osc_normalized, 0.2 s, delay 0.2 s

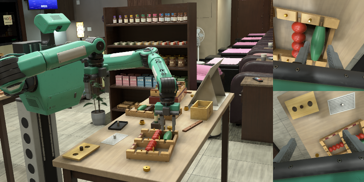R 489 -111 271, 0 0 -100, 0 100 0, 110. L 709 111 71, 0 0 -100, 94 34 0, 41. Base. Camera 1425 -1107 608, -57 78 -24, 81 58 -5

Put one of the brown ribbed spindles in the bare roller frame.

[0.000, 0.006, 0.000, 0.000, 0.000, 0.000, -1.00, -0.066, 0.295, 0.012, -0.001, -0.003, -0.034, 0.25, 0.000, 0.000, 0.000]
